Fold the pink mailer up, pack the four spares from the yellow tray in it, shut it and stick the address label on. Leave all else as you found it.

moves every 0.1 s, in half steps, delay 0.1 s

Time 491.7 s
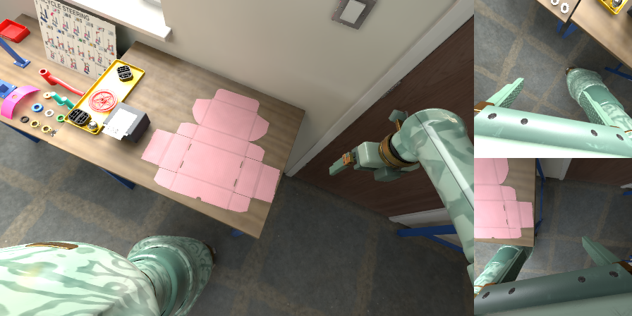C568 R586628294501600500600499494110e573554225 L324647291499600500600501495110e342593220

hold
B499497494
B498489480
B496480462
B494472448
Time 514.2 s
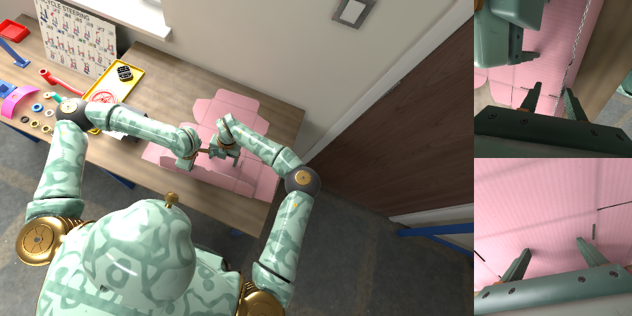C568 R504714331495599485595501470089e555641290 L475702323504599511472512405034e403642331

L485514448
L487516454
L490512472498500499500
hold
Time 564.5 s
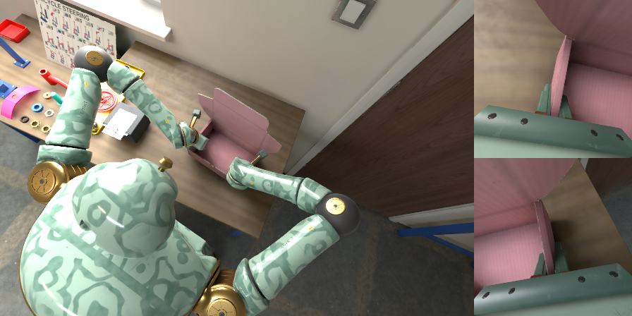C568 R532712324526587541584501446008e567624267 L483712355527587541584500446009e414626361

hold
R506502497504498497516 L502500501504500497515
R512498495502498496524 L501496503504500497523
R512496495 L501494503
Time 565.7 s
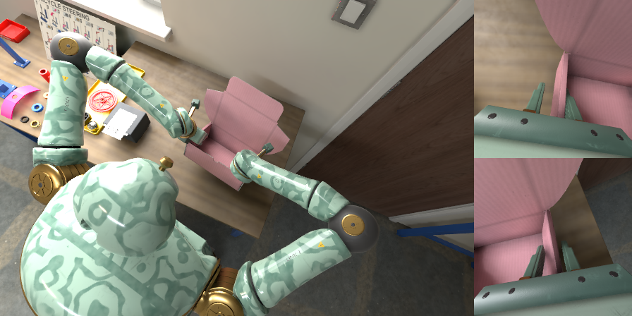C568 R530694318518594529585500447032e568613258 L480694349519594529584500445032e408613357

R497486496 L497486496
R500498500497500501500 L500498500
hold
hold
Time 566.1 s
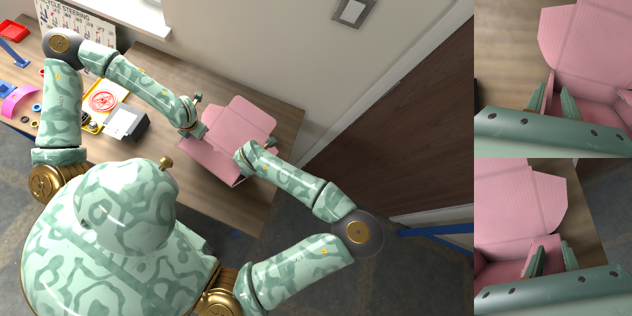C568 R529690317514597522585500447032e568611256 L479690348514597522584500445032e407610355

hold
hold
R499500497
R500498496
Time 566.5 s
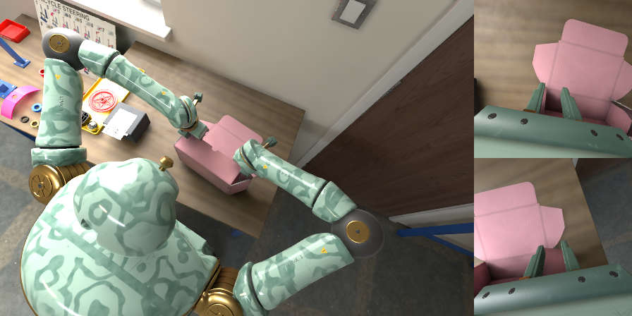C568 R529689317514597522585500447032e568611256 L479690348514597522584500445032e407610355

hold
hold
hold
R516498500495500513500 L495500502485500510503
R534496501490500526500 L492498502471500520500
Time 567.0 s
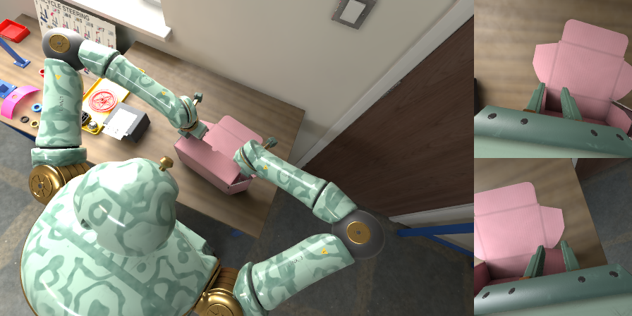C568 R529689317514597522585500447032e568611256 L479690348514597522584500445032e407610355

R542498498492498530500 L492496502464500524500
R538500494499496531505 L491496500462500523500
R533502486506498531500 L486502492465498522500
R533506482510498531504 L484506484467500523500
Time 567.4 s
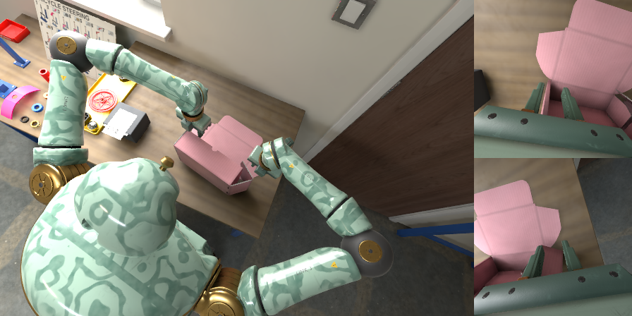C568 R537689316493598517584515448037e576618246 L477689349499600497584500445035e409613357

R534508480513498530500 L480514475470500522500
R532508479513498530503 L478518470471500520500
R529508480513498530500 L475520466471500519500e513530509
R531508481513498530504 L476518469472500517465e509538512
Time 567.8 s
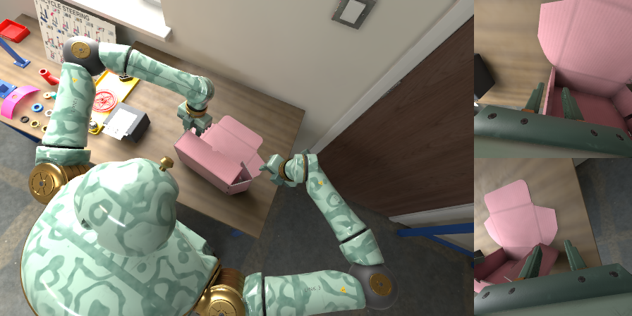C568 R544691312471592525579538451044e583629230 L473692344483595474584500446035e414617358

R534508480513498530500 L486510481483500511500e504530509
R530508482513498530500
R517504489508498518500e503540470
Re502540488 L498500499
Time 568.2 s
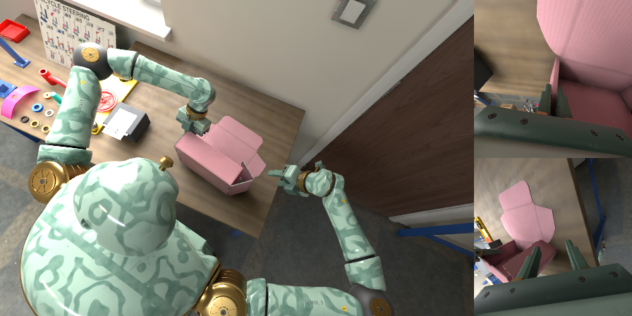C568 R552692308451581533569559458048e585637219 L470695340476589462584500445009e415623360

R498500499500500500500e501538494
R498498499e500536496
Re500538496
Re499538497
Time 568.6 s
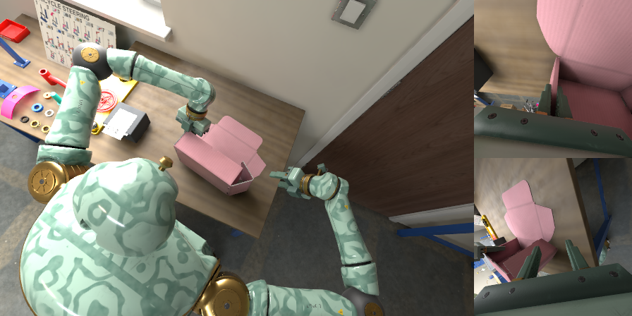C568 R552693308449579534567561459048e585646217 L470695340476589462584500445009e415623360

Re497538501
Re496540503
Re495542504
Re494542506
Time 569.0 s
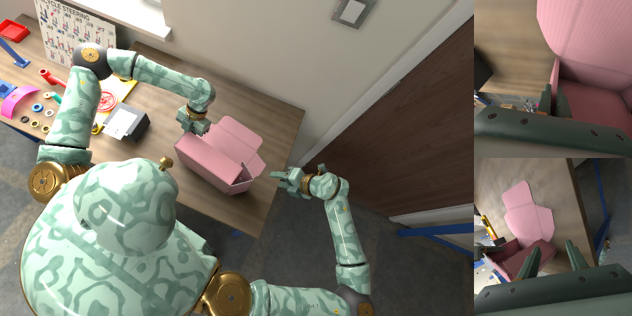C568 R552693307449579534567561458048e585654217 L470695340476589462584500445009e415623360

Re493542505
Re492544507
Re490548510
Re486550513
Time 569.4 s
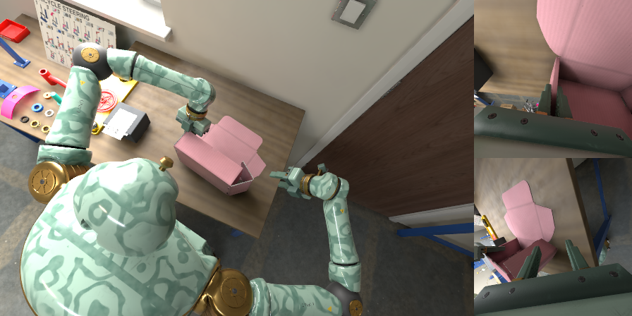C568 R552693307449579534567561458048e583663218 L470695340476589462584500445009e415623360

R497498501500500500504e483550514
R501500498503500504500e488534505
R508502493504500509500e498508487
R508502493506496510500e508474477
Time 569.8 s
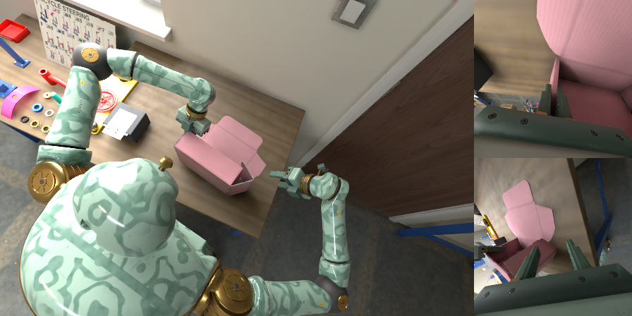C568 R553693307448578535566562459052e580673220 L470695340476589462584500445009e415623360

R504500493506496510500e519430469
R513502489505506512500e521402459
R517502489503512511500e511430463
R511500492
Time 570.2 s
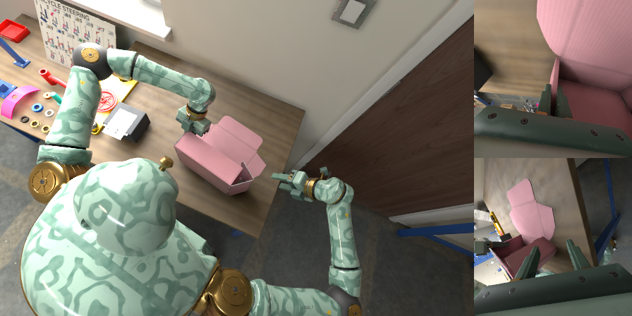C568 R554694306442572537561569461052e583661213 L470695340476589462584500445009e415623360

hold
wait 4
R500498500 L498498499
hold
hold
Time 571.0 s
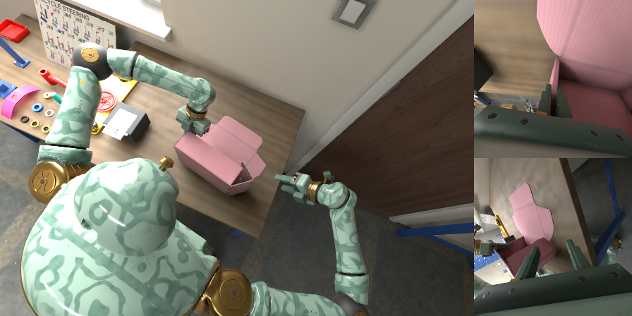C568 R556694305441571540558571460052e584657211 L470695340476589462584500445009e415623360

L503492504510500494500
L505484507521500487500
L507482508525500484500
L507484508525500484500
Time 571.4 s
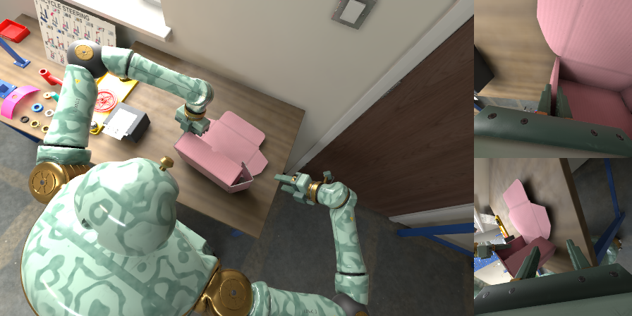C568 R556694305441571540558571460052e584657211 L471693341481594471584500445009e413621359

L507486508523500483500
L508488507524500481500
L506492506524500481500
L506494506525502484500
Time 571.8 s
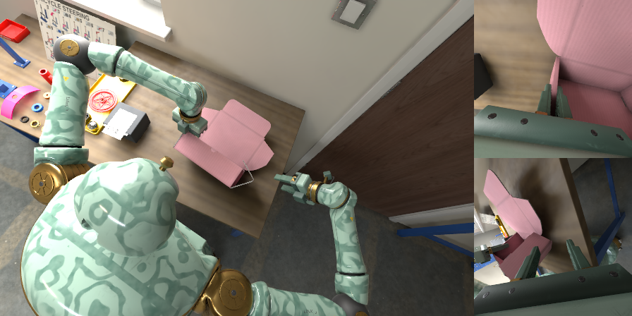C568 R556694305441571540558571460052e584657211 L472690343493599489584500446009e408617358

L506494506523502483500
L506496506523500483500
L505498507525500484500
L505500507525500484500
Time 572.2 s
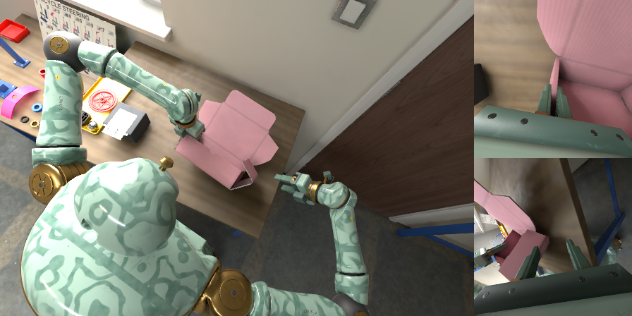C568 R556694305441571540558571460052e584657211 L474690344505600508584500446009e405614357

L506500506526500482500
L506500506526500482500
L506502506523502483500
L506504506523502483500
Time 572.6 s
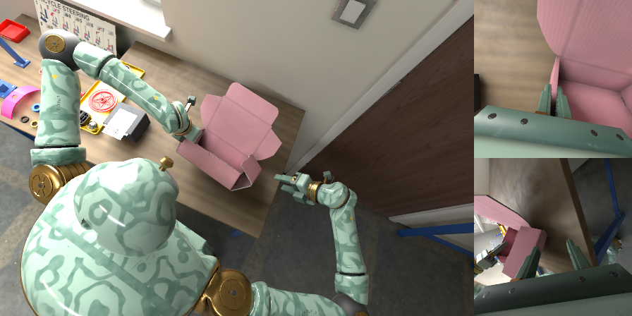C568 R556694305441571540558571460052e584657211 L475690346517595527584500446009e404612356

L505506507525500484500
L505508507525500484500
L508510507525500484500
L508510507525500484500
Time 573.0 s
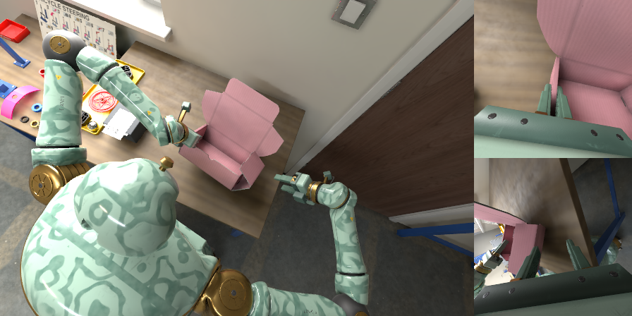C568 R556694305441571540558571460052e584657211 L477692348528586543584500446009e405613357

L509510509525502484500
L509512509526502482500
L509514509524500481500e529538509
L510514510523500483500e527556513
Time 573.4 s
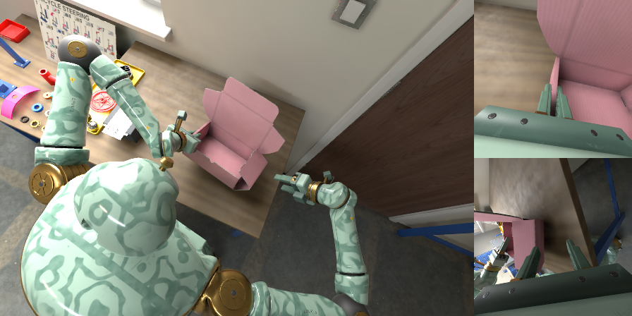C568 R556694305442571540558571460052e584657211 L479695350538572558584500445009e411617358

L510516510525500484500e522570519
L509520512526500482500e518584517
L511524513526502482500e514588512
L512522511522502485500e505586507
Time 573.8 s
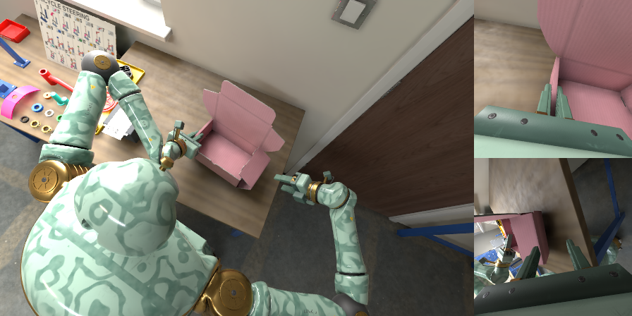C568 R556694305441571540558571460052e584657211 L481699353546555570584500446009e416631362

L506514506514500492500
hold
hold
R475506520497498501503e501520528
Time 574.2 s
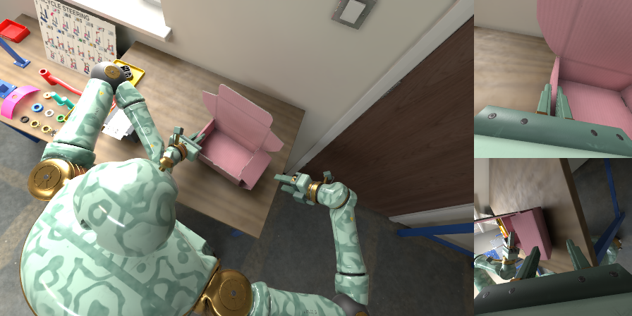C568 R556694305442571540558571460052e584657211 L482701353549546574584500445009e416642363

R451510539496500500507
R443512546494506499500 L499502502501500498500
R444510544494510499503
R445508542496508500500
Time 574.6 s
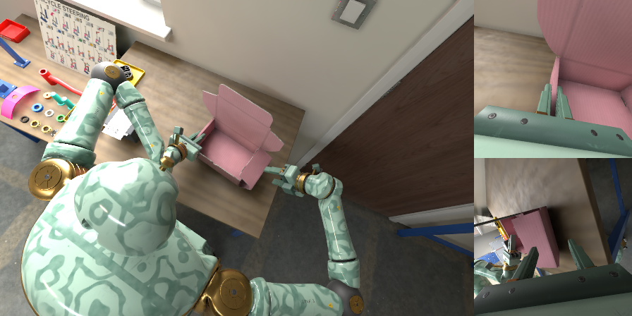C568 R546696313442572538557569456062e584661219 L482701354549546574584499445009e416642363

R448502540498506499497
R453492531501500498500
R459484525504496497493
R459484525506494494500
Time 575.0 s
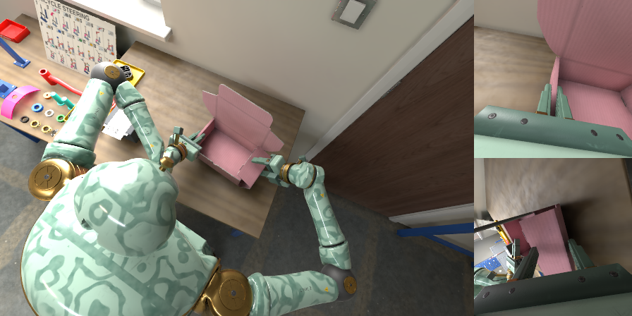C568 R536696321444573539557568454053e583664229 L482701354549546574584499445009e416642363

R459490525506496489500
R471498519500500484500
R487504511495504477500
R496506507493506471500
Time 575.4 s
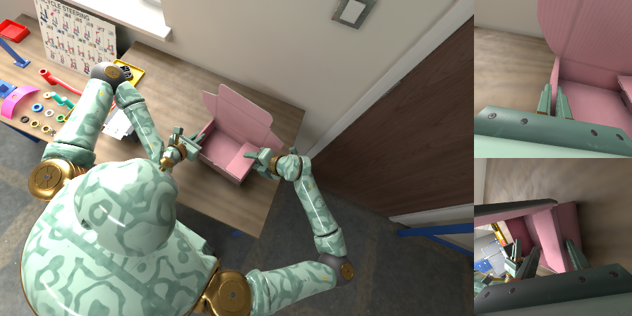C568 R529694325451578539564563455053e582663237 L482701354549546574584499445009e416642363

R499506506492506468500
R499506506495506468500
R500508504495506468500
R498508504495506468500
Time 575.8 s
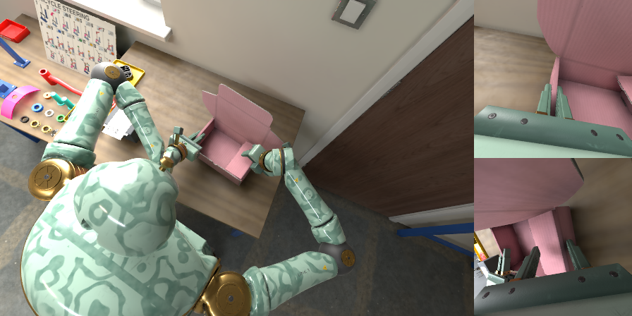C568 R529696327472589536575544450053e581658245 L482701354548546574584499446009e416642363

R498508504497506469500
R500512504500506470500
R501516503503506470500
R501522503506506469500
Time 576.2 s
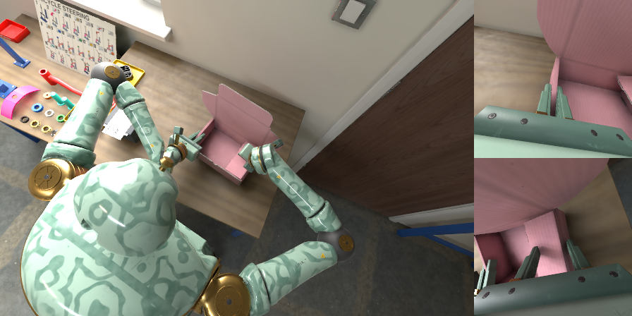C568 R529698328495593536580525446053e579652253 L482701354548546574584499446009e416642363

R503526504508506468500
R503528504510504469500
R503526504511502472496
R502524501505502478497e485484528
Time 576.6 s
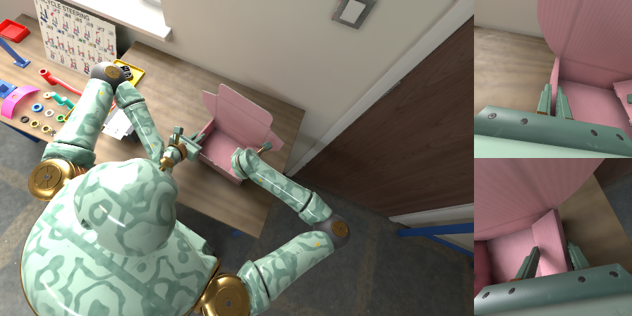C568 R529704328518589541582509444053e576650260 L482701354549546574584499446009e416642363

R504522497500500484490e485478524
R506520494497500489492e493484512
R506518494496500495490e496492507
R507516495496500495490e496490507
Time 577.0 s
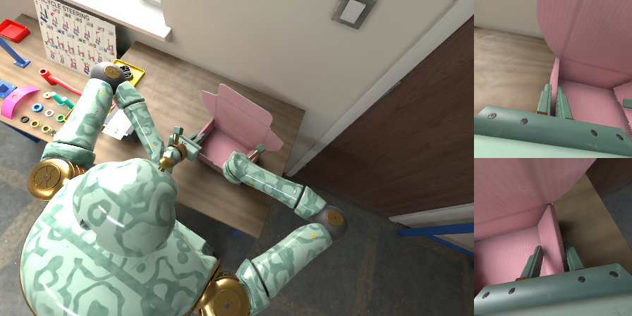C568 R530708328528586542582500443042e573646264 L482701354549546574584500445009e416642363

R507512495496500495482e496488507
R506508494498500499500e502496496
R506508494503500504490
R508502493507502508478
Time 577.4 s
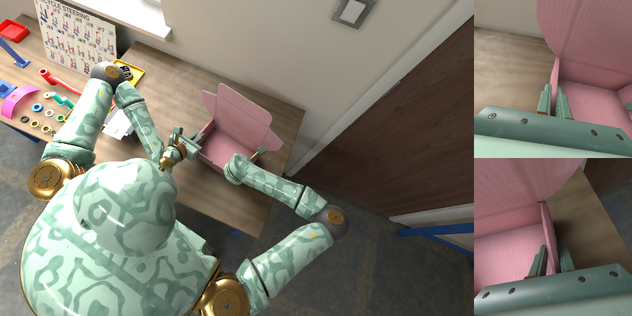C568 R532710326529587540582499443015e573644264 L482701354548546575584500446009e416642363

R507502495506502510500
hold
hold
R502502501498500499500
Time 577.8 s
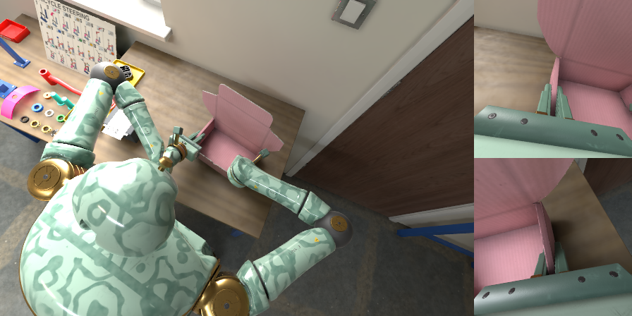C568 R533710326527587542582502443008e575646261 L482701354549546574584499445009e416642363

R502504501495500493500e489482519
R503504499493502492500
R501504498495502493500
hold
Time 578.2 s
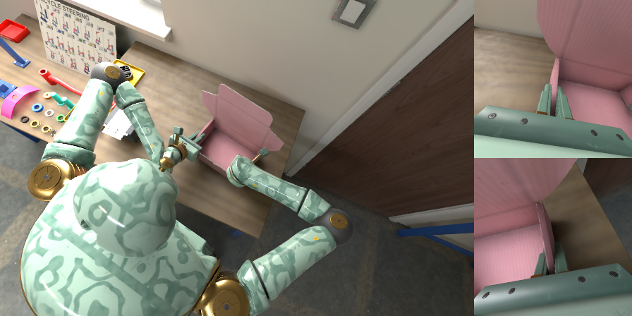C568 R533710326528587542583500444008e574643262 L482701354549546575584500445009e416642363

R503504499
R503504499495502493509
R503508499
R500512500495502493500
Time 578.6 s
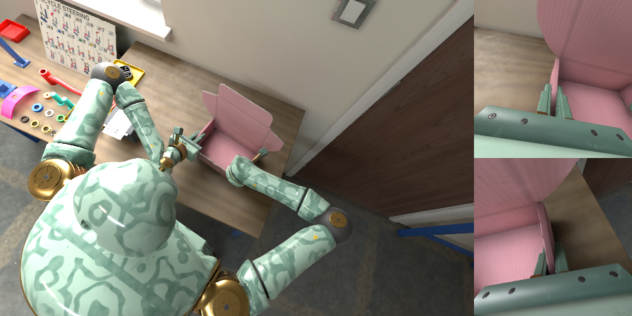C568 R533710326530586541583498444010e574643263 L482701354549545574584500445009e416642363

R500520500496502495509
R500526500e489500517
R502528501497502496509e488496518
R502530501e488500518
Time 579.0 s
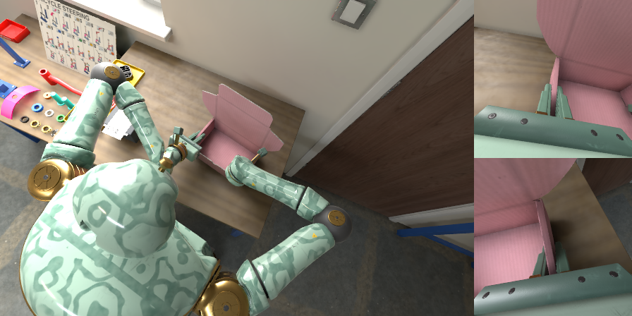C568 R533712325530587539583497444012e573642264 L482701354549545575584500445009e416642363

hold
hold
hold
R503506504505500498512
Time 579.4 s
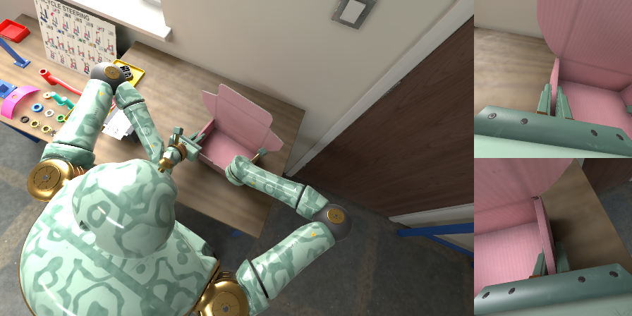C568 R533712325530588538583496444012e572641265 L482701354549545575584500446009e416642363

R503494504508500502520
R504490502509502500500
R502488501
R491466488500500500500
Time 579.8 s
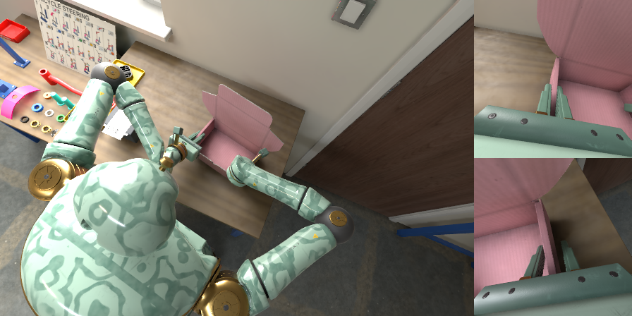C568 R533711325528587540582500443032e574641263 L482701354549545574584499445009e416642363

R480438478496500503500
R481428476488500509500
R487432482478500515500
R492436486472500517500
